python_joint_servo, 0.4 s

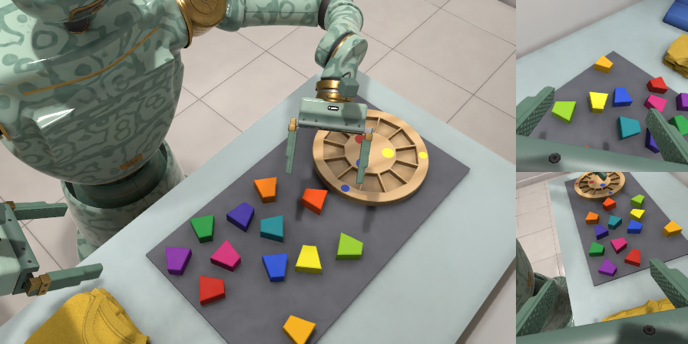R joints 72 54 -12 124 -100 111 -57, 444 -187 1012, 8 77 -63, 100 -6 5, 110. L joints 66 67 -32 127 103 -66 17, 557 201 939, 55 -64 -54, -78 -63 -5, 110. Torso joints 141. Base. Camera 825 -171 1600, -43 36 -83, 64 77 0
right.servo_j([1.251, 0.939, -0.211, 2.165, -1.739, 1.945, -0.988])
right.gripper.move(0.110)
left.servo_j([1.154, 1.171, -0.555, 2.219, 1.804, -1.144, 0.295])
left.gripper.move(0.110)
torso.move(0.141)
base.move(0.000, 0.000, 0.000)

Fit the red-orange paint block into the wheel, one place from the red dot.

right.servo_j([1.251, 0.939, -0.211, 2.165, -1.738, 1.946, -0.988])
left.servo_j([1.288, 1.166, -0.703, 2.179, 2.058, -1.491, 0.346])
base.move(0.000, 0.000, -0.001)
